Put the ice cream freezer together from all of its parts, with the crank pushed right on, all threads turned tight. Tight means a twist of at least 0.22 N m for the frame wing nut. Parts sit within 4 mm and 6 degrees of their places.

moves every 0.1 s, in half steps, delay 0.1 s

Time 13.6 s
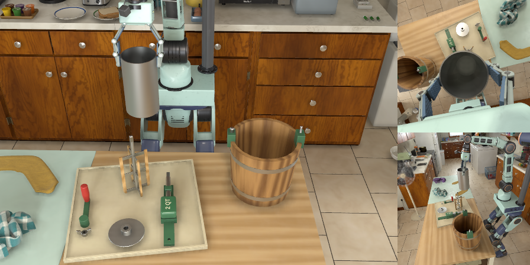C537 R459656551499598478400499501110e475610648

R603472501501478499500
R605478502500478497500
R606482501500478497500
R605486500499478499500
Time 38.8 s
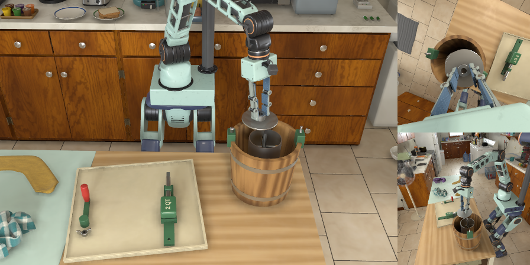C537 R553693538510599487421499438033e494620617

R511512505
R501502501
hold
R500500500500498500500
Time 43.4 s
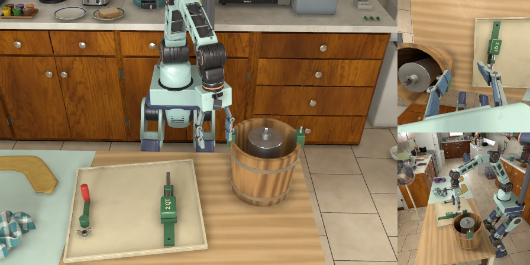C537 R513711522505600494407502464080e485622609

R422558463503518503500
R424562461504518504500
R427566461504520504500
R430568464503520503500
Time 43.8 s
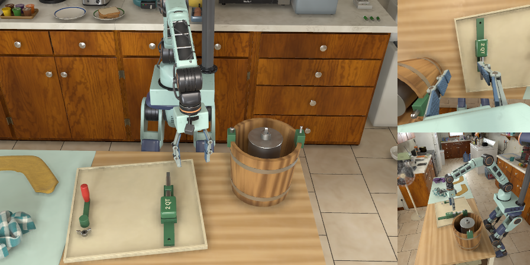C537 R496724513502600497403502478080e481629600

R432572467503518503500
R440576471503516503500
R451578476503512503500
R468568484500508503500
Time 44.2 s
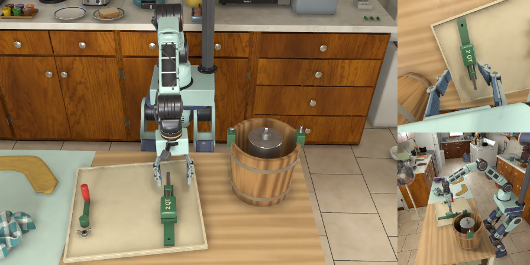C537 R482741506501600500400501491080e478639589

R486542492499504501500
R494516497
hold
hold
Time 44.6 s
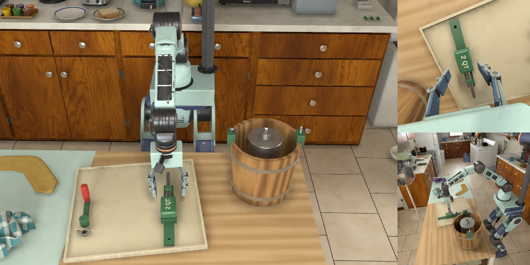C537 R478748504500600500400500493080e476644584

hold
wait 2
R497522497
R494544495
R496554496
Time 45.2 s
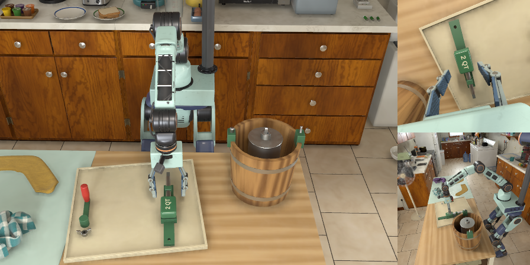C537 R478750504500600500400500493080e476644584

R499550499
R500546500497500500500
R500540500
R500522500
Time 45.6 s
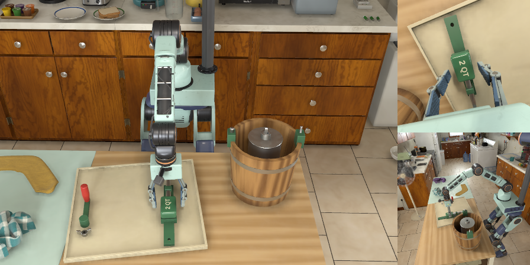C537 R478761504500600500400500493080e476649580

hold
hold
R500500500500500500460
R500500500500500500460
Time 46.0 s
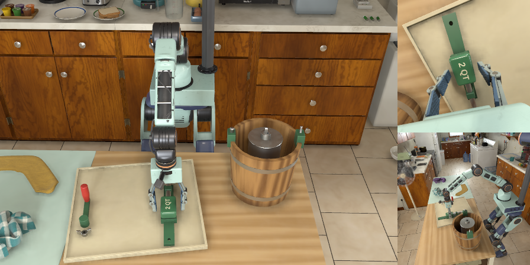C537 R478764504500600499400500493080e476650580

R500500500500500500460
R500500500500500500460
R500500500500500500460
R501500499500500500490
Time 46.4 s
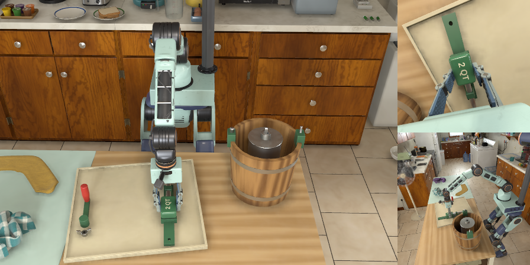C537 R478764504500600499400500493051e476650580

R501500499500500500490
R501500499500500500490
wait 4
R501468501
R504434501500498500500
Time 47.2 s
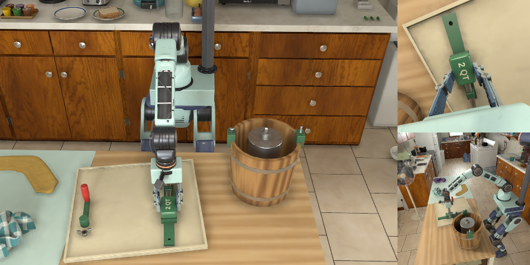C537 R478764504500600499400500493051e476650580

R511404505500490500500
R520390511500480500500
R530392517500472500500
R538404524500468500500
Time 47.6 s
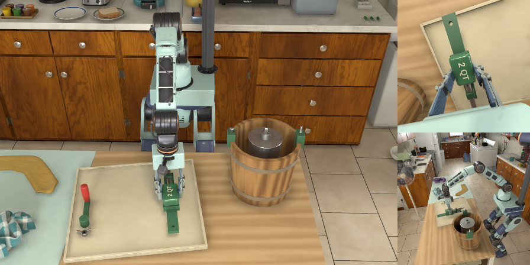C537 R480747505500600499401500485051e477642586

R543412530500464500500
R548416531500464500500
R552420532500466500500
R556422534500466500500
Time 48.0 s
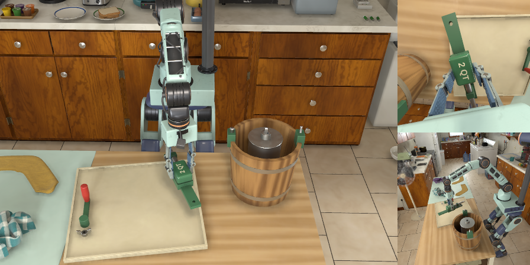C537 R489728511500600499408499460051e479633595

R559426536500464500500
R559430539500464500500
R565432542501464499500
R565436542501466501500
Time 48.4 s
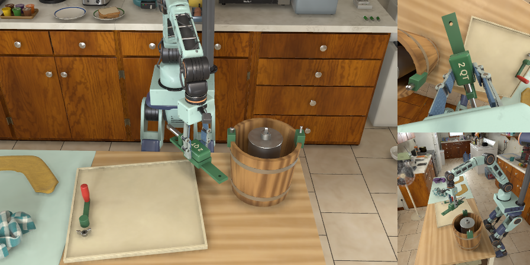C537 R502713519500600499423499437051e481626603

R566438540500466500500
R569440543500464500500
R568444545500464500500
R572448546501464499500
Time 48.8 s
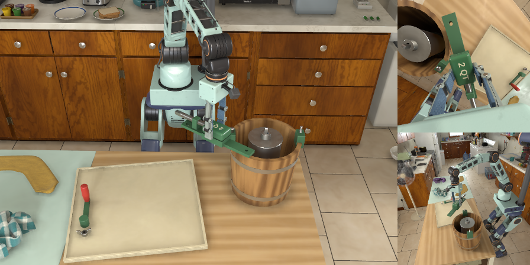C537 R517700528499600499442499418051e485622610

R574452547501466499500
R574456547500466500500
R575462549500464500500
R577468550500464500500
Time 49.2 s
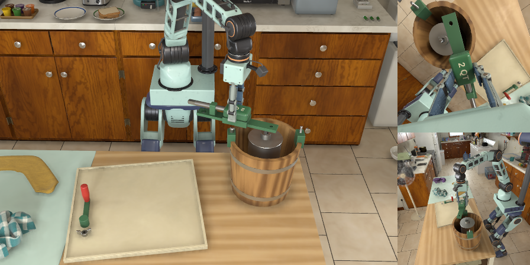C537 R533691538500600499467499406051e488620614

R579482553500466500500
R581498551500470500500
R565524542500478500500
R542542528501486499500
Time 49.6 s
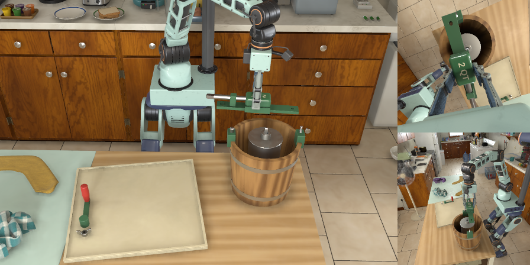C537 R551688549499600499492499400051e493620616

R519532515501494499500
R504510504
R500496500500500500500
hold
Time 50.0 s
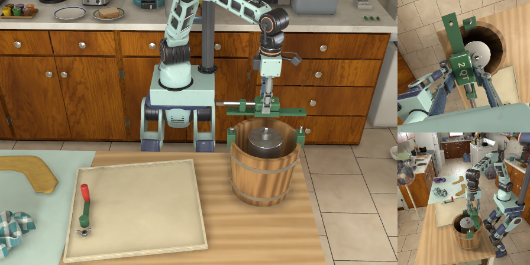C537 R557695553500600499499499400051e495621616

hold
R499496501
hold
hold
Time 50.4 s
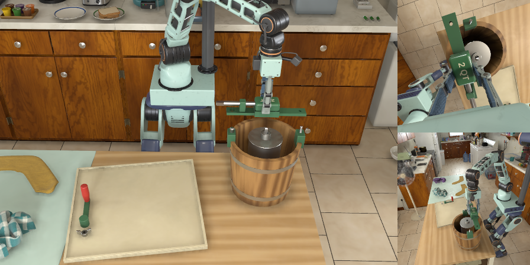C537 R557695553500600499499499400051e495621615

hold
R498496479
R497498456
R497502445
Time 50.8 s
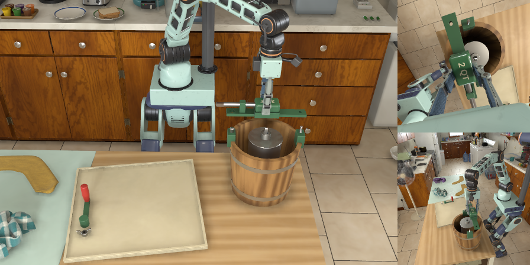C537 R556695550499600499499499400051e496622614

R498502449
R499504466497502500500
R498510482
R498512496
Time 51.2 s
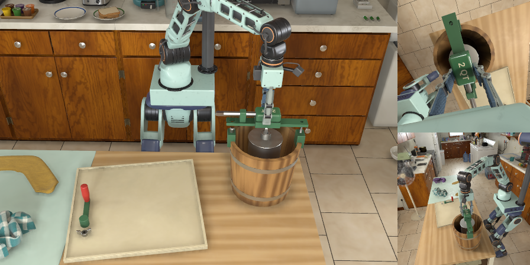C537 R556698540499600499498499400051e498627607

R500512500
R499516501
R499518501
R499518501
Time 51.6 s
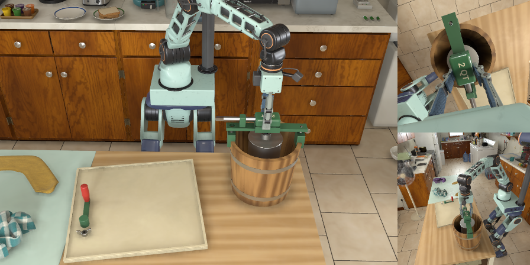C537 R556702540500600499498499400051e498627606

R499520501
R499510501
hold
hold
R499496501
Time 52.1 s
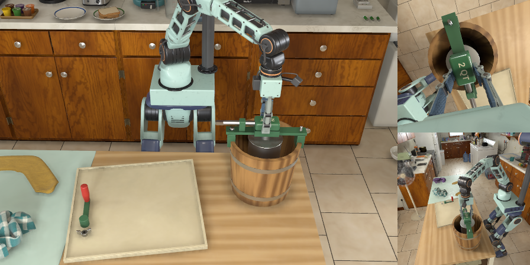C537 R556705540500600499498499400051e498627606

R499498501500500500518
hold
hold
hold
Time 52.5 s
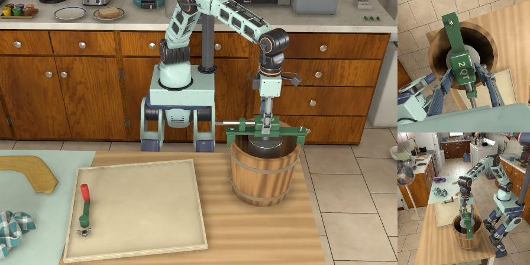C537 R556705540500600498498498400069e498627606

R500496500
R500468500
R497440494
R477432472500504500500
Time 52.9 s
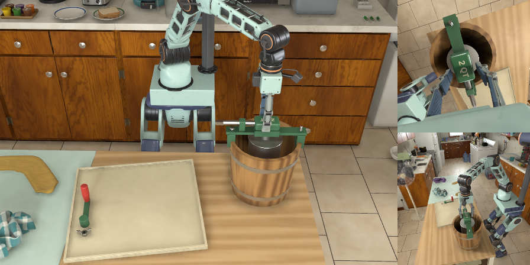C537 R556700540500600499498499400069e498627606

R452444449500510500500
R425470437497520500500
R410494440496530502475
R404508448494536500500
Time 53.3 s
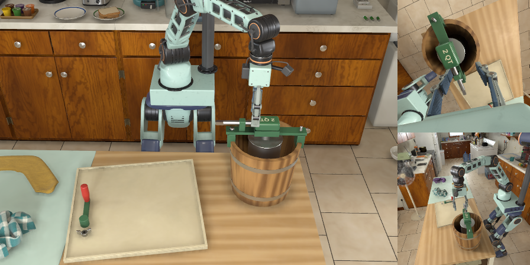C537 R544691529499600497487497401069e496628604

R405516452493538502500
R404522456493538502500
R405526458494538500500
R405528458493536499500
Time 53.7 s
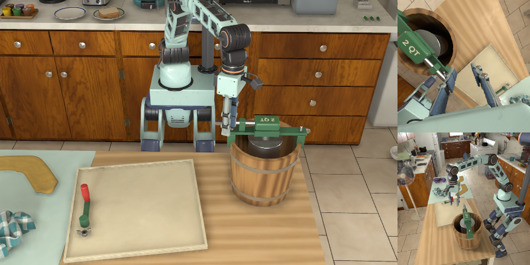C537 R523695519498600493459493409044e489627603

R405528460493536499500
R407530465493538499500
R407534465493538499500
R406538463493538499500
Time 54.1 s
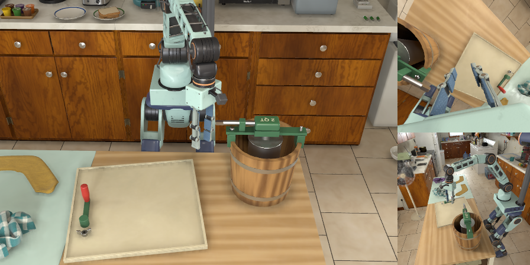C537 R502701511497599489435490424044e482627603

R407538465493536499500
R408538466493536499500
R407540467491538497500
R407540467491538497500
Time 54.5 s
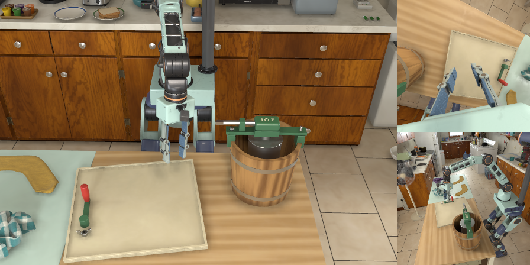C537 R482710503495599486417488446044e477629600

R408542469491536497500
R408546469493538496500
R411546472493536496500
R409546472490536496500
